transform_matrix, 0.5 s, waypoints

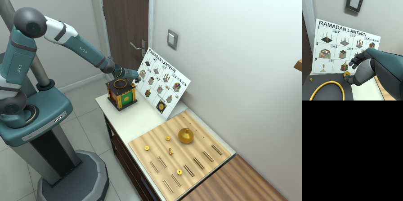R 190 562 200, -27 27 -92, 68 74 2, 32, tips 15 23 124, 24 71 126, 6 70 125. Base. Camera 826 -14 943, -43 52 -73, 75 66 3
matrix: -0.687 0.675 -0.269 0.190 0.619 0.737 0.272 0.562 0.382 0.020 -0.924 0.200; gripper: 0.032; thumb: 0.015 0.023 0.124; index: 0.024 0.071 0.126; middle: 0.006 0.070 0.125
base: 0.000 0.000 0.000

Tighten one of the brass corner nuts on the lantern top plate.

matrix: -0.986 0.116 0.116 0.187 0.127 0.988 0.090 0.564 -0.105 0.104 -0.989 0.188; index: 0.024 0.070 0.126
